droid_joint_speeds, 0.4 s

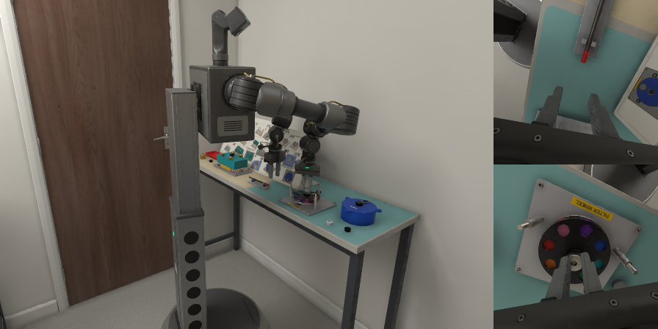R joints 76 11 -106 99 -74 -16 125, 427 -79 81, 0 0 -100, -80 60 0, 17. L joints 82 11 -118 120 -67 -21 128, 347 106 93, 0 0 -100, 93 38 0, 39. Torso joints 907. Base. Camera -313 -1297 639, 33 89 -30, 94 -34 1

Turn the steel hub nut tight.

[-0.11, 0.02, 0.19, -0.04, -0.17, -0.08, 1.20, 0.86, 0.00, 0.00, 0.00, -0.01, 0.00, 0.00, 0.00, 0.65, 0.000, 0.000, 0.000, 0.000]
